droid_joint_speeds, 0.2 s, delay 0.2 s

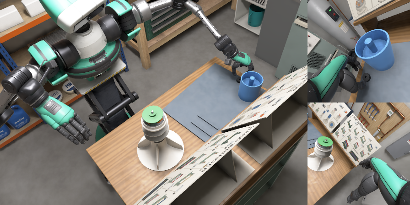R joints 103 63 -54 99 -90 98 -163, 472 -280 1275, 0 0 -100, 94 34 0, 96, tips 15 -12 123, 21 106 124, 4 106 125, -13 107 122, -28 104 102. L joints 115 79 -127 91 57 -56 71, 514 542 926, -1 1 -100, -71 -70 0, 40, tips 15 -19 124, 24 -75 125, 6 -75 125, -10 -40 66, -21 -39 60. Torso joints 283. Base. Camera 1040 -304 1964, -53 31 -79, 63 77 -12

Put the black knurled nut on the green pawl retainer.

[0.00, 0.01, 0.00, 0.01, 0.01, 0.00, 0.00, 0.00, 0.000, 0.000, 0.000, 0.000, 0.000, 0.000, 0.000, 0.000, 0.000, 0.000, 0.000, 0.000, 0.000, 0.000, 0.000, -0.50, -0.01, 0.42, -0.06, -0.13, 0.06, 0.07, 0.64, -0.001, -0.021, 0.000, 0.000, 0.018, 0.000, 0.000, 0.016, -0.001, 0.000, 0.000, 0.000, 0.000, 0.000, 0.000, 0.001, 0.000, 0.000, 0.00]
